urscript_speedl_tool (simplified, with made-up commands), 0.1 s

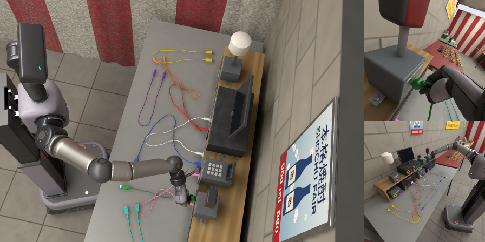R 147 1591 361, 47 88 -12, -18 -4 -98, 0, tips 11 51 83, 20 22 78, 5 38 53, -8 36 47. Base. Camera 1816, 6 91 42, 100 -7 0

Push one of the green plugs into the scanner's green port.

speedl(in_tool([0.001, 0.004, -0.001, 0.00, 0.00, 0.00]), a=5)
rq_move(255)
set_thumb([0.000, 0.000, 0.000])
set_index([0.007, -0.002, -0.018])
set_middle([0.000, 0.000, 0.000])
set_ring([0.000, 0.000, 0.000])
set_base([0.000, 0.000, 0.00])
